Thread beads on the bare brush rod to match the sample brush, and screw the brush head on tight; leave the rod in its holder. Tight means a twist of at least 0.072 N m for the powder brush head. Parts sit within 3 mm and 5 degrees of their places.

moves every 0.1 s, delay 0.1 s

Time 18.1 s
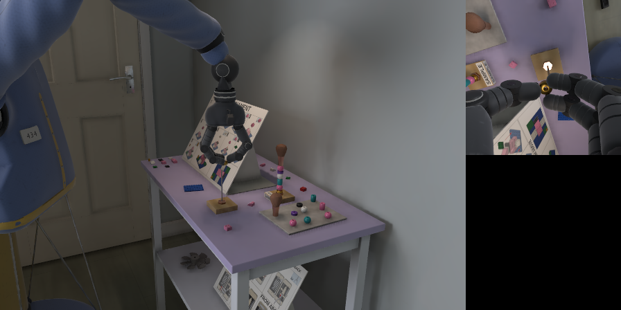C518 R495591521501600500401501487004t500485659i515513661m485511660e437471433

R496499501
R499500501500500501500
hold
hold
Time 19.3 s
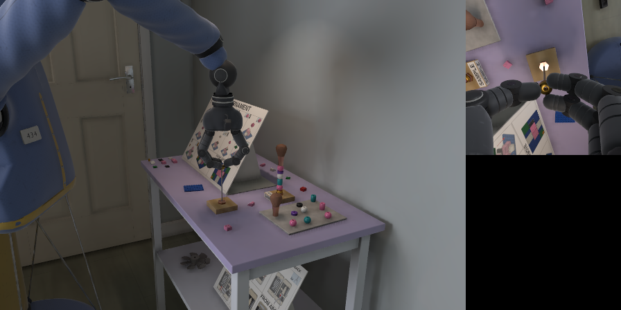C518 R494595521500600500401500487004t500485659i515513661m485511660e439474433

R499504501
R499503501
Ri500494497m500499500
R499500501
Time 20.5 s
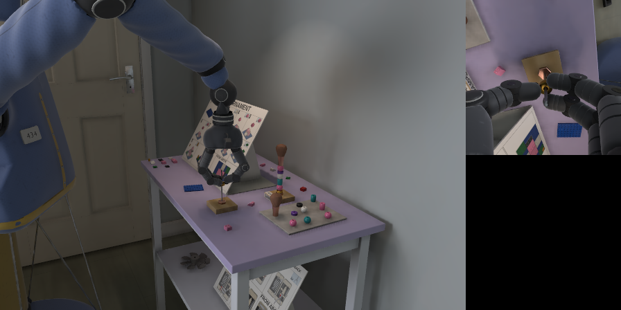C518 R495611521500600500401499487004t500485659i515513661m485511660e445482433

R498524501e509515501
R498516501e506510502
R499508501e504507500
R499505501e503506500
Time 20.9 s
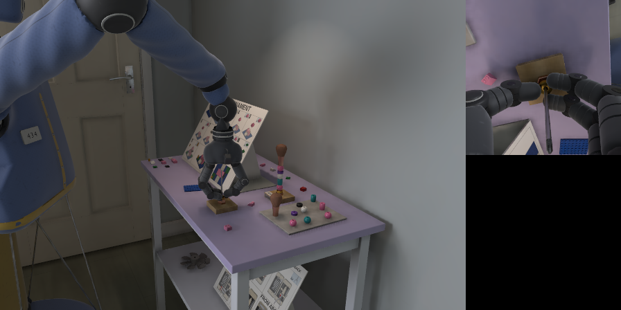C518 R494619521500600500401500487004t500485659i515513661m485511660e447487434

hold
hold
hold
hold
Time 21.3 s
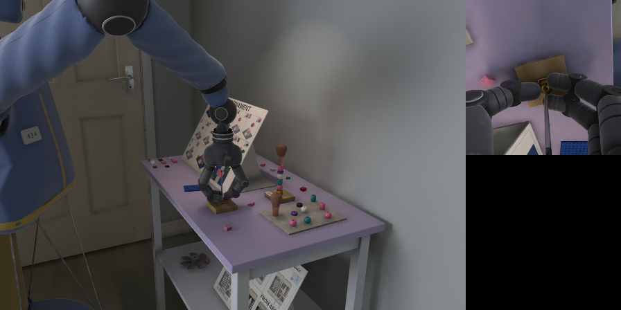C518 R494620521500600500401500487004t500485659i515513661m485511660e448487434

R499499501500499500500t500502499i500497498
R499499501500498500500t500501500i500499500m500500501
R499499501500497500500t500498500i500502500m500502500
R499497501t500497500i500503500m500503500
R499490501500499500500t500495500i500505500m500505500
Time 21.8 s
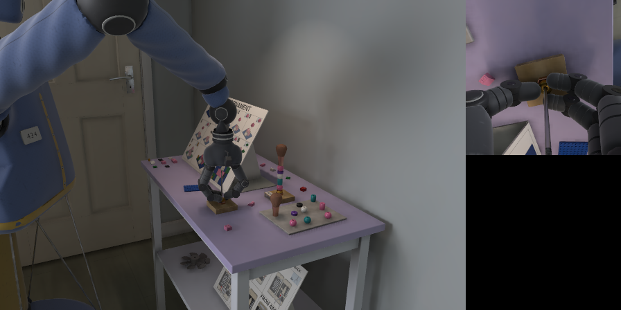C518 R494620521500600500401500484006t500484659i515514661m485511660e447487434

R500479501t500494500i500507500m500509500
R500464501
R500451501e483474499
R504447500500499500500i500501500e482472502
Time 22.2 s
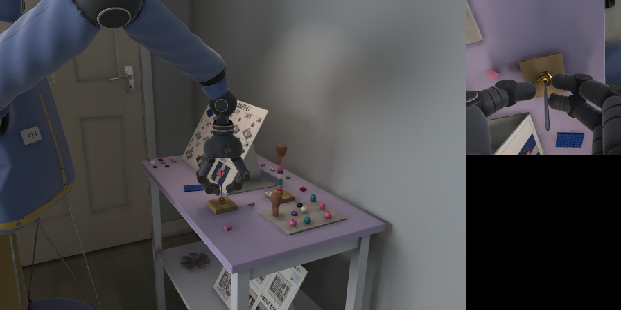C518 R495609521500600500401500483019t500478659i515521661m485520660e442479433

R512452498i500500499
R528469493499497500500
R544486489499495500500
R551498488500494501500e511505518
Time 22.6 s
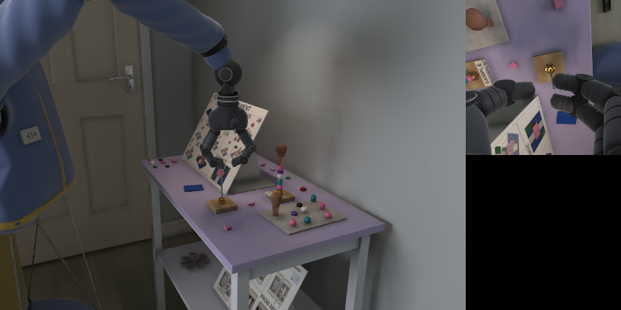C518 R503592518500600500402500480020t500478659i515521660m485521660e439473436

R552503488500494500500e513507520
R551506488499495499500
R550510488499495499500
R550515488500495498500
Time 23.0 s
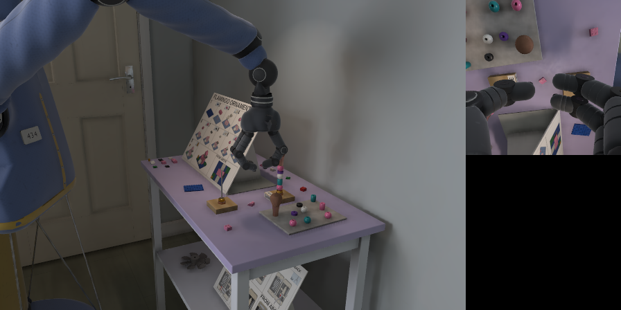C518 R523593513499600500404499473020t500478659i515521660m485521660e444475443

R550518488500494498500e522528518
R548520488500494498500e525534518
R547522488500495499500
R547523489499495499500
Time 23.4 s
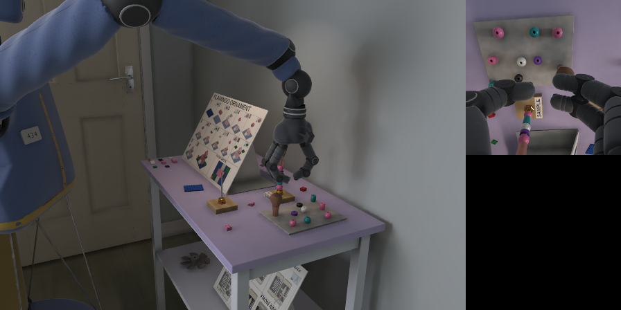C518 R547602506499600501407499464020t500478659i515521660m485521660e455489453

R546522490499495498500e524541528
R539521491499496498500e521542523
R530521491500497498500e517534521
R519517496
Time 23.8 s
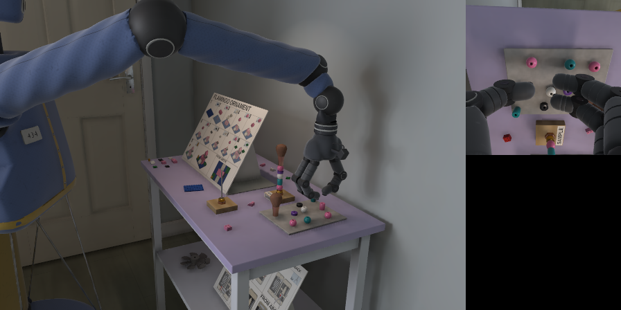C518 R565611501499600500409499458020t500478659i515521660m485521660e463503464

R509513499499499499500
R503507500
hold
hold
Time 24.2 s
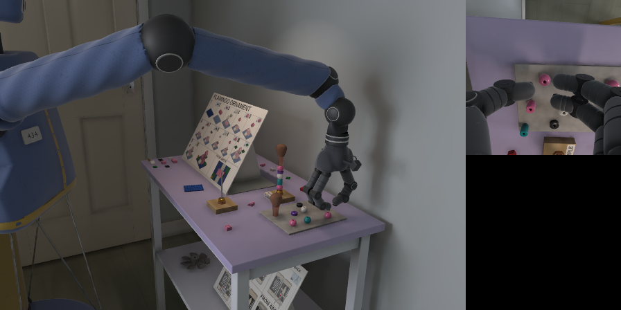C518 R569616501499600500410499457020t500478659i515521660m485521660e464506467

R499499501500500499500
R499499501
hold
R499500501
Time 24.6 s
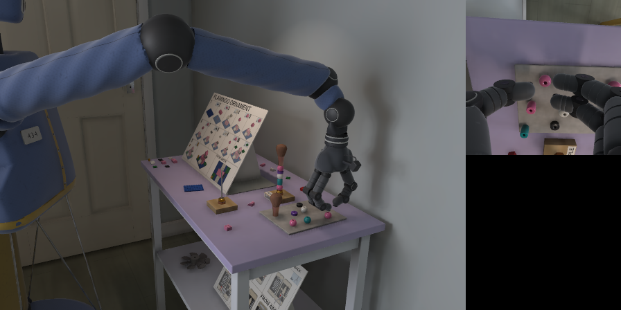C518 R569616501500600500410500457020t500478659i515521660m485521660e464506466

R498505501
R498511501
R499514501
R499513501e506518500
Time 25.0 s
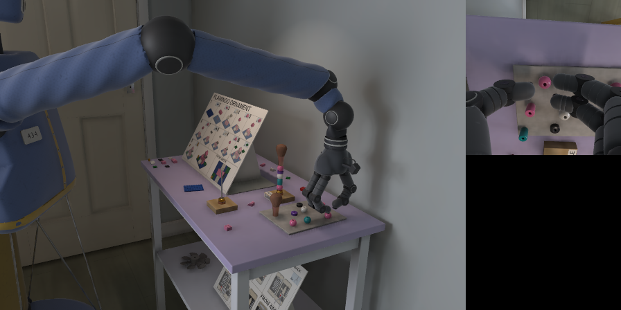C518 R569620501500600500410500457020t500478659i515521660m485521660e465509465

R499508501e505518499
R499505500e504515500
R499502500e503510502
hold
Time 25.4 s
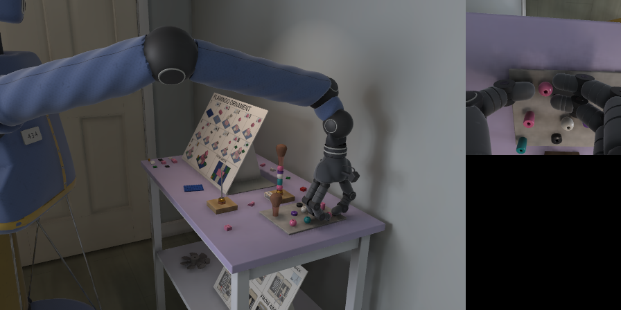C518 R569624500500600500410500457020t500478659i515521660m485521660e466513464

hold
hold
Rt500505500i500496500m500495500
Ri500495500
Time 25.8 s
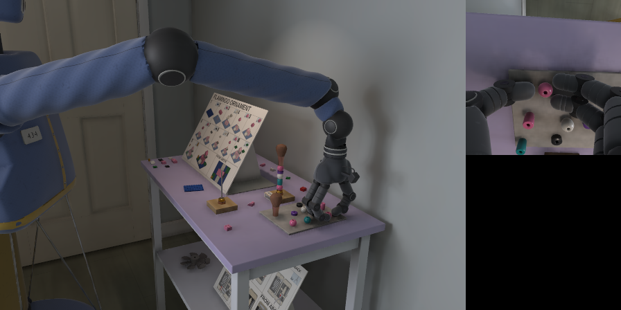C518 R569624501500600500410500457019t500479659i515520660m485520660e466513464

Rt500505500i500495500m500495500
Rt500504500i500495500m500495500
Ri500495500m500495500
Rt500498500i500495500m500499500
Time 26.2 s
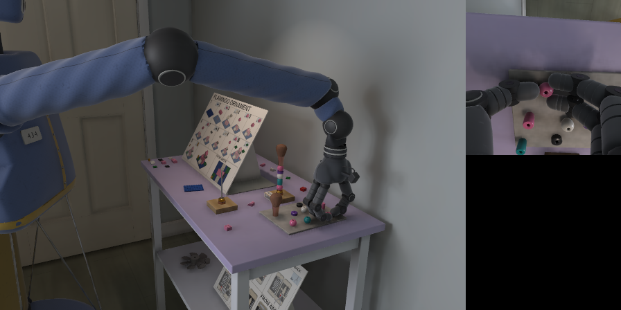C518 R569624501500600500410500457008t500484659i515514660m485514661e466513464

Rt500500499i500500499m500499499
Rt500503497i500499498m500498498
Rt500505497m500497498
Rt500503498m500498499
